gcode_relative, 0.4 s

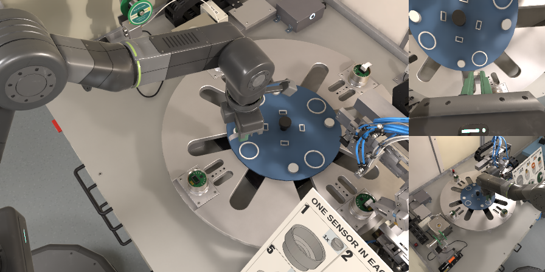R 707 53 85, 1 1 -100, -11 -99 -1, 13. Base. Camera 479 -371 877, 16 48 -86, 93 -36 -3

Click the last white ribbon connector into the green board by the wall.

G91 G1 X-87.4 Y-33.6 Z-0.8 A0.0 B-0.2 C13.9 S0.0
